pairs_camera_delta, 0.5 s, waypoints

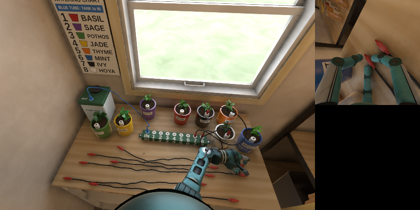R 429 309 796, 69 46 55, -72 47 51, 25, tips 0 -22 152, 17 10 151, -17 10 151. Base. Head 6 48. Camera 818, 0 -66 -75

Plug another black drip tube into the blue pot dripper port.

position x=+0 y=+4 z=+4 rotation rx=-0.1 ry=-0.3 rz=+0.2 grip=-9 thumb thumb_x=+0 thumb_y=+7 thumb_z=+0 index index_x=-3 index_y=-1 index_z=+1 middle middle_x=+5 middle_y=-2 middle_z=+1 | base forward=+0 left=+0 turn_left=+0.0
